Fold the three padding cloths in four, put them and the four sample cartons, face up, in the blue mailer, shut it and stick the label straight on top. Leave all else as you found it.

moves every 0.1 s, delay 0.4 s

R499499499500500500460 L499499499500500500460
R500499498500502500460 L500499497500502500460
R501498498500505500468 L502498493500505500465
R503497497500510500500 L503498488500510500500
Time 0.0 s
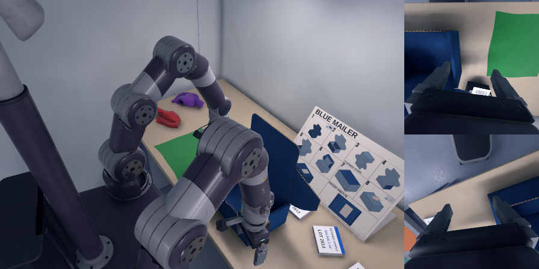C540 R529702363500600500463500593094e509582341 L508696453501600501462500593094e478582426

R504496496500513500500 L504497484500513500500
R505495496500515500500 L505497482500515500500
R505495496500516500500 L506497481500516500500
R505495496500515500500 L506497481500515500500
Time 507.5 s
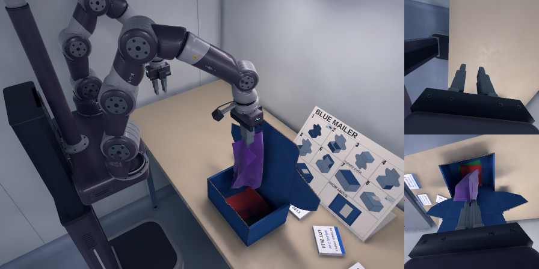C540 R529650422513599501446506584002e459565415 L445675532499600500584500554028e405569506

R483493520502499500500
R482495521502499500500
R482496522503500500500
R483499523
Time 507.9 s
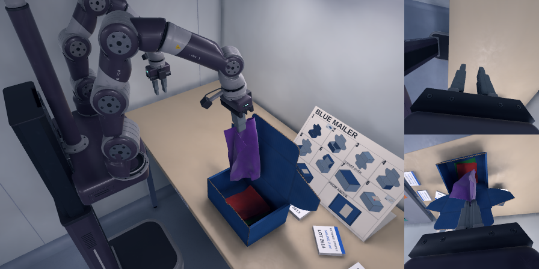C540 R523642428519598503447508584002e448562416 L445675532499600500584500554028e405569506

R484502523501500502500
R485506522501500503500
R487511520501500504500
R493518514500499505500
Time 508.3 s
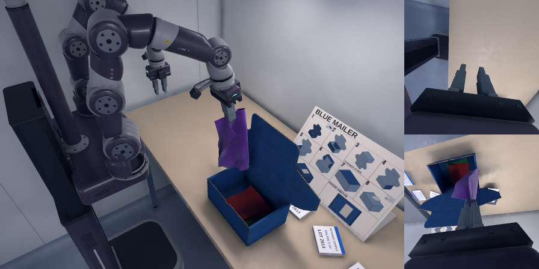C540 R516640438520598506446506584002e442561415 L445675532499600500584500554028e405569506

R499524507498500506500
R502527503497500506500
R503526502498500506500
R503520501499500504500
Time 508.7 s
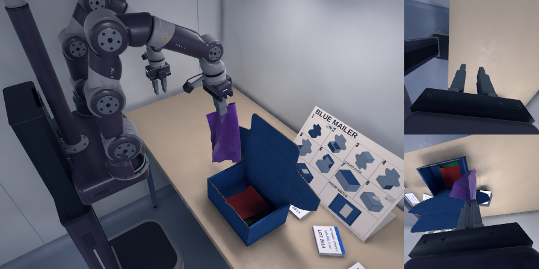C540 R510642447517598507446504584002e442562417 L445675532500600500584500554028e405569506

R501515500499500502500
R499507500
hold
hold
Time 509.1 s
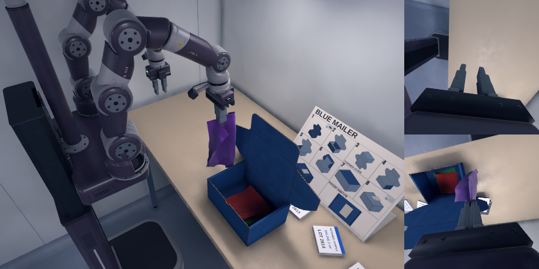C540 R510654450506600503446501584002e452564422 L445675532500600500584500554028e405569506

hold
hold
hold
hold
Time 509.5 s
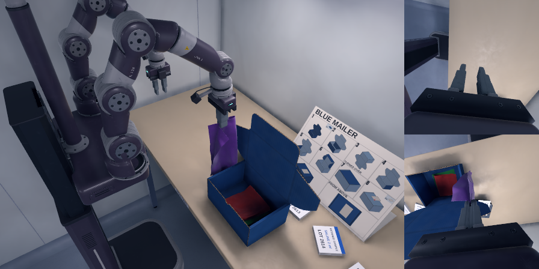C540 R511658451504600503446500584002e455565423 L445675532500600500584500554028e405569506

R500500499
hold
hold
hold
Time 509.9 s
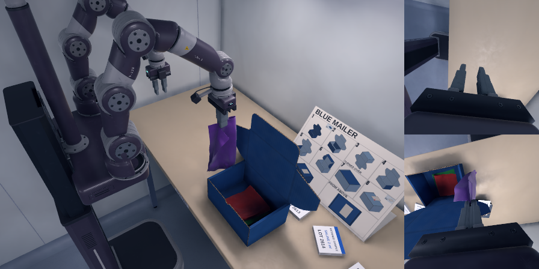C540 R511658451505600503446500584002e455565423 L445675532500600500584500554028e405569506

hold
hold
hold
hold
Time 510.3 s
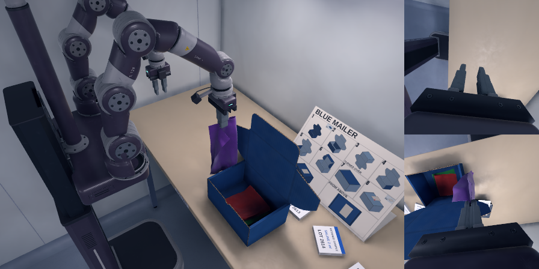C540 R511658450505600503446500584002e455565423 L445675532500600500584500554028e405569506

hold
hold
hold
hold
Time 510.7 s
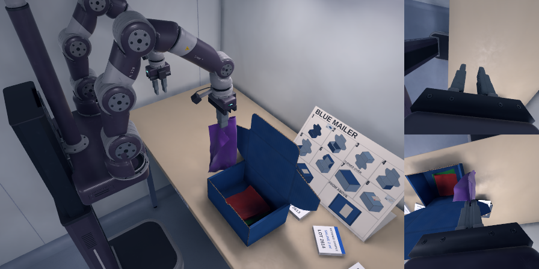C540 R511658451505600503446500584002e455565423 L445675532500600500584500554028e405569506

hold
R502501496
R505504492499500501500
R508508488
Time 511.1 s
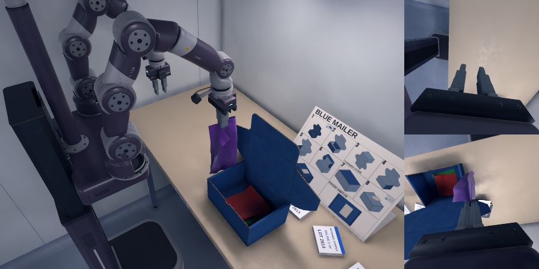C540 R511658451505600503446500584002e455565423 L445675532500600500584500554028e405569506

R511510484499500501500
R512511483499500502500
R511511483498501502500
R511511483
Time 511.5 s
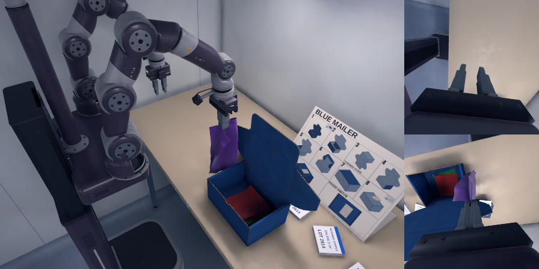C540 R512659449504600503446500584002e457566423 L445675532500600500584500554028e405569506

R511511483499500500500
R510511483
R511511484
R511512484
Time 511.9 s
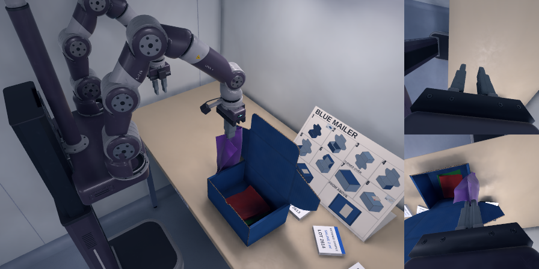C540 R518664442500600501446500584002e463568423 L445675532500600500584500554028e405569506

R510512483
R510512483
R510511483
R510511483
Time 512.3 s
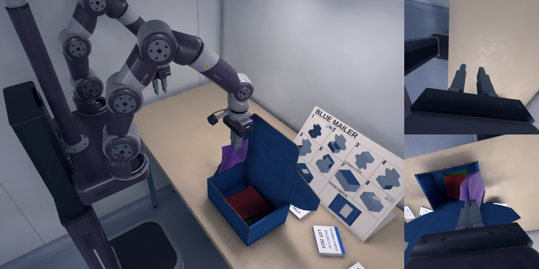C540 R523669434500600500446500584002e469571422 L445675532500600500584500554028e405569506

R511511484
R510512484
R510512484
R510512484
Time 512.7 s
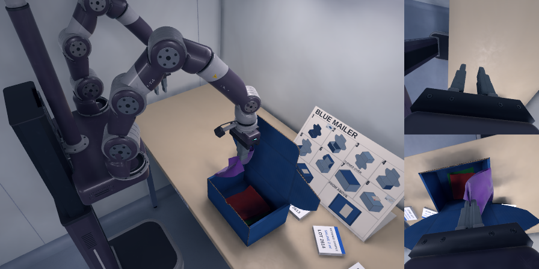C540 R528675427500600500446500584002e475574419 L445675532500600500584500554028e405569506

R510512484
R510512484
R510512484
R509512483
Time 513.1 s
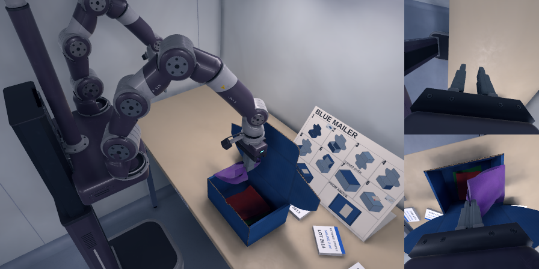C540 R533681420500600500446500584002e481578416 L445675532500600500584500554028e405569506

R509512483
R510512484
R510511485
R508509488
